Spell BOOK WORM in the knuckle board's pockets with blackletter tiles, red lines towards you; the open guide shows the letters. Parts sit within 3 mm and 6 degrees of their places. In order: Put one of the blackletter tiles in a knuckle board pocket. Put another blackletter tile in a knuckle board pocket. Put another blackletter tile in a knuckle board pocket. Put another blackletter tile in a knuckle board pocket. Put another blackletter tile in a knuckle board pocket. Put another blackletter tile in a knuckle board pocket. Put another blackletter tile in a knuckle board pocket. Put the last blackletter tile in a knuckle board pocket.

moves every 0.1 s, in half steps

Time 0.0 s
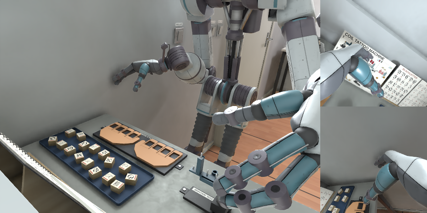C524 R466580486440557444432500573119t521486652i530630654m506630655e572595587 L524543317416550521515485598119t521513652i530370654m506370654e626577413

hold
R507500498e490500507
R521500495e474502519
R541500491e459502530
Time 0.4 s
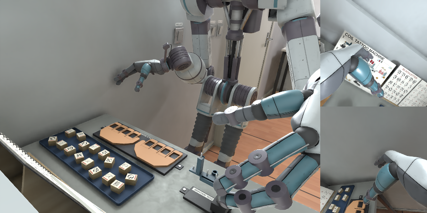C524 R469580486440557444432500573119t521486652i530630654m506630655e570595589 L524543317416550520515485598119t521513652i530370654m506370654e626577412

R560502488e452500535
R580500481e445500531
R598502479e448502521
R607506479e487500505
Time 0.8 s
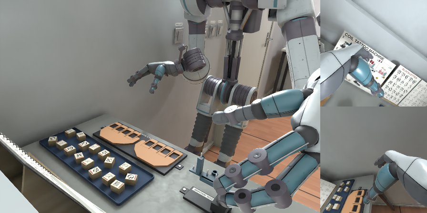C524 R486580483439556444432499573119t521486652i530630654m506630655e560595595 L524543317416550520515485598119t521513652i530370654m506370654e626577412

R605506477501498496500e500502494
R597502478e475506485
R580502481e447510481
R558504488501500499500e447512481
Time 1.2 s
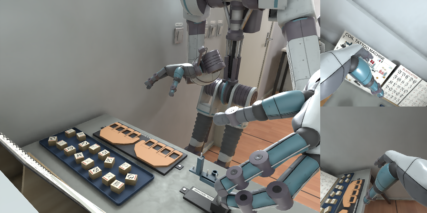C524 R503580479440557444432500573119t521486652i530630654m506630655e555596593 L524543317416550520515485598119t521513652i530370654m506370654e626577412

R536502490e462508482
R520502494e480504490
R508500497e491502495
R503500500
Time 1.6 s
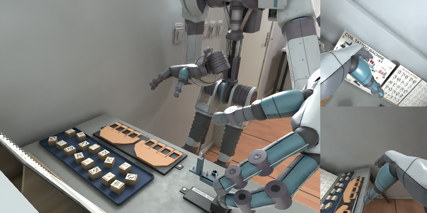C524 R508580478440557444432500573119t521486652i530630654m506630655e550597591 L524543317416550521515485598119t521513652i530370654m506370654e626577413

hold
hold
B500500499
B497500492
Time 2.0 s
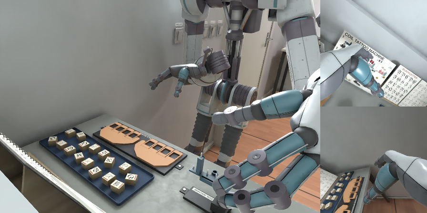C524 R508580478440557444432500573119t521486652i530630654m506630655e550597591 L523543317416550521515485598119t521513652i530370654m506370654e626577413

B492499479
B486499463
B481499448
B477499437
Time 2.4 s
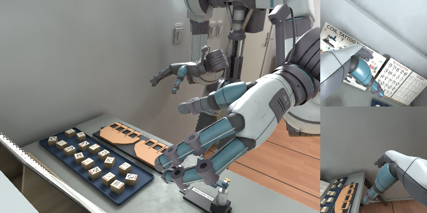C524 R507580488435557450439500579119t521486652i530630654m506630655e560597597 L508543326418550528524485596119t521513652i530370654m506370654e619577413

B474499429
B472499423
B471499420
B472499421
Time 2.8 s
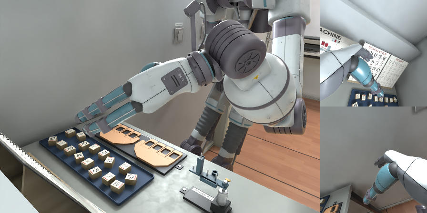C524 R510580513426557464457500590119t521486652i530630654m506630655e584597608 L477543354426550545543485589119t521513652i530370654m506370654e602577415

B473500425
B476500432
B479499442
B484499455
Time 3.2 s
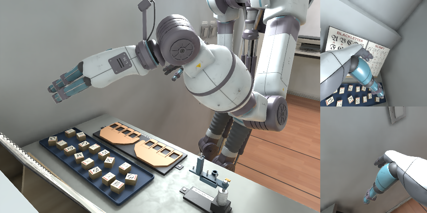C524 R517580536420557481476500597119t521486652i530630654m506630655e607597613 L451543387437550559561485578119t521513652i530370654m506370654e588577420

B489499469
B494500484
hold
hold
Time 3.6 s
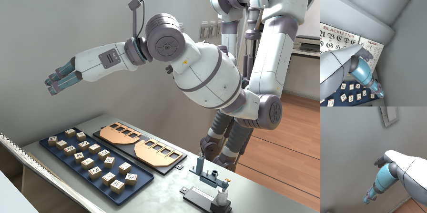C524 R519580540419557484481500598119t521486652i530630654m506630655e615597613 L447543395439550562564485575119t521513652i530370654m506370654e584577422

hold
hold
hold
hold
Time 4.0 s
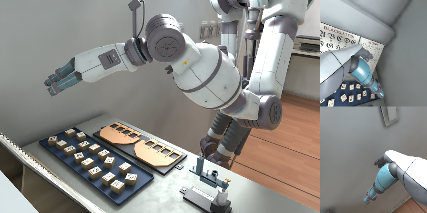C524 R519580540420557484481500598119t521486652i530630654m506630655e614597613 L447543394439550562564485575119t521513652i530370654m506370654e584577422

hold
hold
hold
Li498500500m500512500
Li495500500m500542491
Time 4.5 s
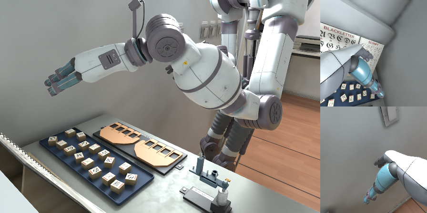C524 R519580540420557484481500598119t521486652i530630654m506630655e614597613 L447543394439550562564485575119t521514652i530370654m506372655e584577422

Li493500499m501567464
Li494500499m502560445
Lm501533454
Lm501509473
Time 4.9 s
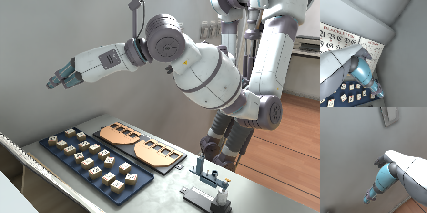C524 R519580540420557484481500598119t521486652i530630654m506630655e614597613 L447543394439550562564485575086t521514652i522371653m507444604e584577422

Lm501502489
hold
hold
hold
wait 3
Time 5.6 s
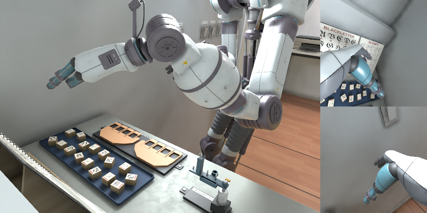C524 R519580540420557484481500598119t521486652i530630654m506630655e614597613 L447543394439550562564485575085t521514652i522371653m508446593e584577422

L500506500499502499500t500499500i499507502
L497512500497504500500t500496501i499512502
L496520502496504499500t500493501i500514501
L493528502496506499500t500490501i500512500
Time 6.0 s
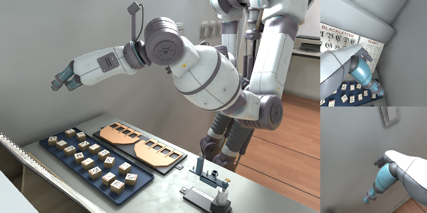C524 R519580540420557484481500598119t521486652i530630654m506630655e614597613 L447545394441551562566486574075t522510653i521382655m508446593e585577422

L493538502494510497500t500489501i500510500
L493546502491512498500t500489500i500510500
L492554503489512498500t500489500i500511500
L490562505489514498500t500489500i500511500
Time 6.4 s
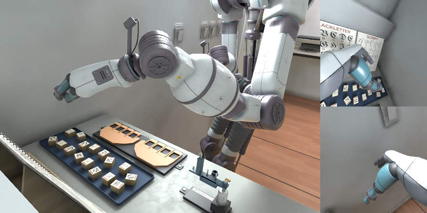C524 R519580540420557484481500598119t521486652i530630654m506630655e614597613 L445555395447557563572490569052t522495653i521397654m508446593e586577421

L487566505489516498500t500489500i500511500
L487566505486516498500t500489500i501511500
L487566505486514498500t500490500i501511500
L489568503487514499500t499490500i500504500
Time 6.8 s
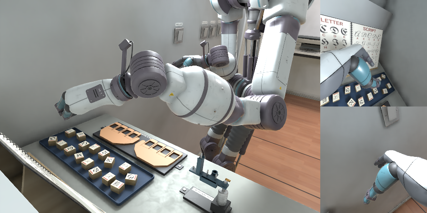C524 R519580540420557484481500598119t521486652i530630654m506630655e614597613 L443569396455563563579494562033t522482653i522411654m508446593e587577420

L490568505489514498500t500490500i500504500
L490568505489512498500t500490500i500504500
L492568503490510499500t500499500i500503500
L493570505492510500500t501492498i502512498m500500497
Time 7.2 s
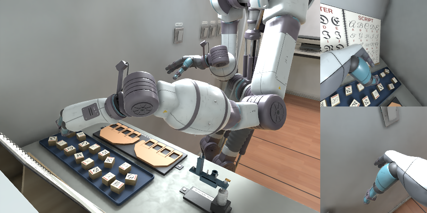C524 R519580540420557484481500598119t521486652i530630654m506630655e614597613 L441584397461568562584498555023t521474653i522414654m508446593e586577421

L494566503492508500500t500499500i500501500m500499500
L494560503494506500500t500499500
L496552502t500492499i500506499m500500499
L497546500497502500500t500499500i500498500m500500501
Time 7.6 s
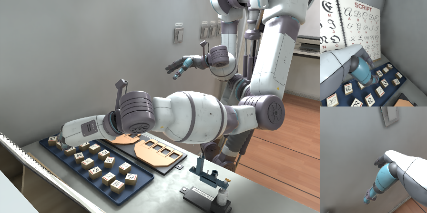C524 R519580540420557484481500598119t521486652i530630654m506630655e614597613 L440595397464570561586499551015t522468653i523420654m508446592e586578422

L500536500t500498500i500501500
L500528500t499503501i499494501
L500520500
L500512500t500501500
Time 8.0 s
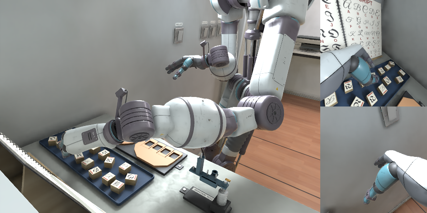C524 R519580540420557484481500598119t521486652i530630654m506630655e614597613 L440601397464571561586500551019t521469653i523415655m508446593e586579424

L500504500
hold
hold
L499512501
L499524501
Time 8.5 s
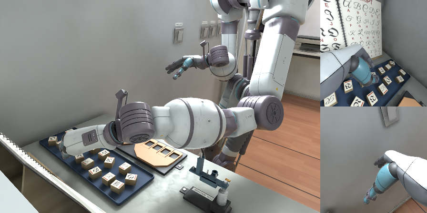C524 R519580540420557484481500598119t521486652i530630654m506630655e614597613 L440602397464571561586500551019t521469653i523415655m508446593e586579424

L499534501
L500532500
L500526500
L500520500
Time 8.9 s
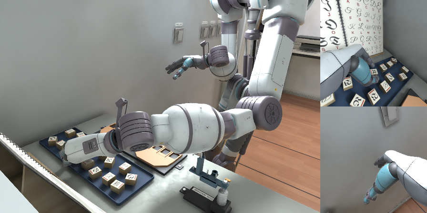C524 R519580540420557484481500598119t521486652i530630654m506630655e614597613 L440608397464571561586500551019t521469653i523415655m508446593e586580425

L500512500
L500506500
hold
Lt500499500i500501500
Lt500495500i500504500
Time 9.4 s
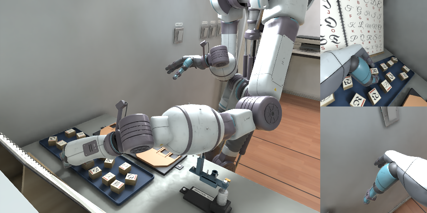C524 R519580540420557484481500598119t521486652i530630654m506630655e614597613 L440610397464571561586500551018t521469653i523415655m508446593e586580426

hold
Lt500496500i500504500
Lt500497500i501504500
Lt500497500i501504500
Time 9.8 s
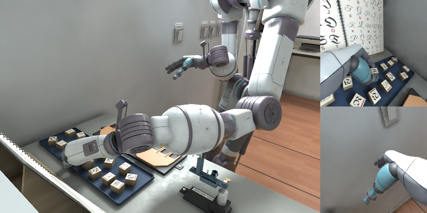C524 R519580540420557484481500598119t521486652i530630654m506630655e614597613 L440610397464571561586500551011t522464653i523420655m508446593e586580426

Lt500497500i501504500
Lt500501500i499500500
Lt500497499i500504499m500500499
Lt501493498i501507498m500501496
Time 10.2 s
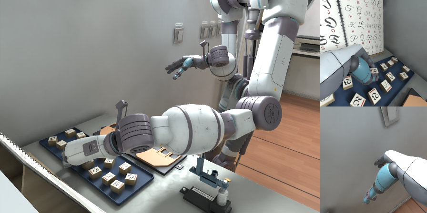C524 R519580540420557484481500598119t521486652i530630654m506630655e614597613 L440610397464571561586500551009t522463653i523421655m508446593e586580426

L500498500t501490497i502510497
L500488500m500500496
L501474501t501491498m500500496
L506462503500496500500m500500496
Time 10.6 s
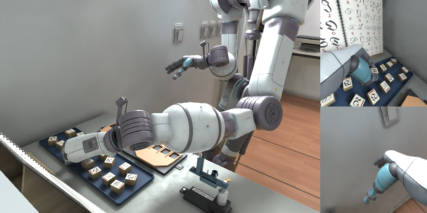C524 R519580540420557484481500598119t521486652i530630654m506630655e614597613 L440606398464571561586500551008t522462653i524423654m508446587e586580425

L512458505500490500500m500500496
L520464510500482500500m500500496
L527472514500474497500e540528531
L535482518500468497500m500500496
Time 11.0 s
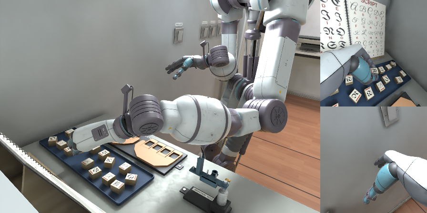C524 R519580540420557484481500598119t521486652i530630654m506630655e614597613 L445600399456571555578499563008t522462653i524423654m509446583e592583428

L538486521500464497500
L541494521500462497500
L541494524500462497500m500499498
L541498524500460497500
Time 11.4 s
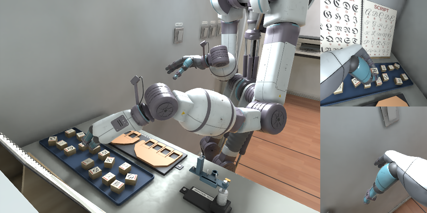C524 R519580540420557484481500598119t521486652i530630654m506630655e614597613 L452598403445572542558498581008t522462653i524423654m509445580e600591441

L541502524500460497500
L541502524500460497500e519530583
L539502522500462497500e524522563
L539502522498462496500e525516550
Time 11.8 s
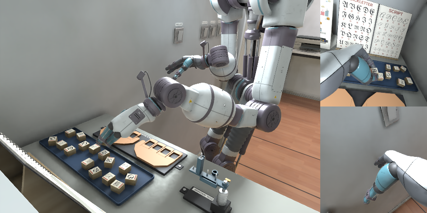C524 R519580540420557484481500598119t521486652i530630654m506630655e614597613 L460598406436573525534497594008t522462653i524423654m509445579e605597458

L538502524501460496500e520512546
L538500524501460496500e517510543
L536502525501462496500e513508539
L538502524501462496500e510506534
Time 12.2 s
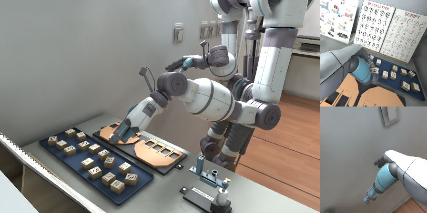C524 R519580540420557484481500598119t521486652i530630654m506630655e614597613 L468598410433574508507496600008t522462653i524423654m509445579e609600466

L535502524501460496500e505504529
L536502523501460496500e502504524
L535504524501462496500e499504518
L535504524501462496500e496502510
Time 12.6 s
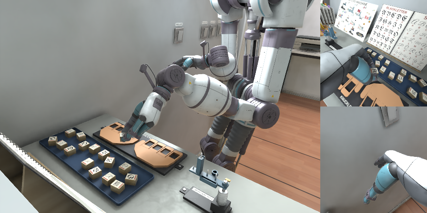C524 R519581540420557484481500598119t521486652i530630654m506630655e614597613 L475598413434575493483495598008t522462653i524423654m509445579e610600472

L534500523503462497500e490500505
L532500521503462497500e486498503
L534504523503462497500e483500501
L534502523503460497500e479498499
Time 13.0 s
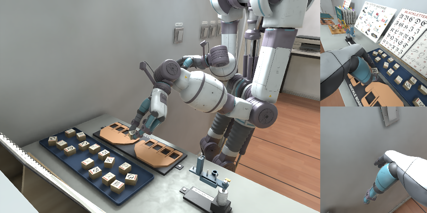C524 R519580540420557484481500598119t521486652i530630654m506630655e614597613 L483597418439575475455493589008t522462653i524423654m509445579e609600473

L534504523503460497500e474500517
L532502521503462497500
L531510523504462496500
L528512520504464496500
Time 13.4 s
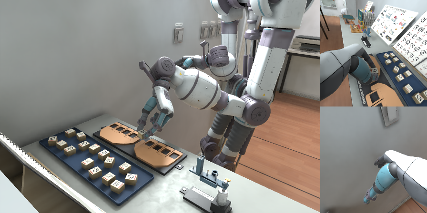C524 R519580540420557484481500598119t521486652i530630654m506630655e614597613 L491598421448576461433492573008t522462653i524423654m509445579e605601479

L523514519503468497500
L520520513503476497500
L515522511501484499500e492500517
L509524505501490499500
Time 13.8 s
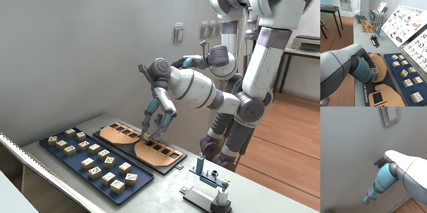C524 R519580540420557484481500598119t521486652i530630654m506630655e614597613 L495602423455577455422492562008t522462653i524423654m509445579e601601486

L504524501
L500514500
hold
hold
hold
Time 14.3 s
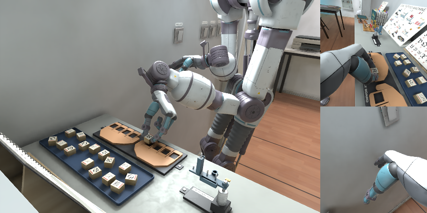C524 R519580540420557484481500598119t521486652i530630654m506630655e614597613 L495604423456577454421492561008t522462653i524423654m509445579e602601487

L501506499499496499500
L501510499499494499500
L500510500499494499500
L500508500
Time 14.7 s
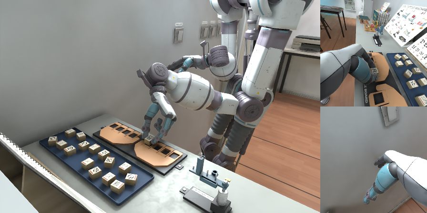C524 R519580540420557484481500598119t521486652i530630654m506630655e614597613 L495606423458577452420493559008t522462653i524423654m509445579e601601488

L500506497
L501504496497500500500
L501502496494500500500
L500504497492500500500
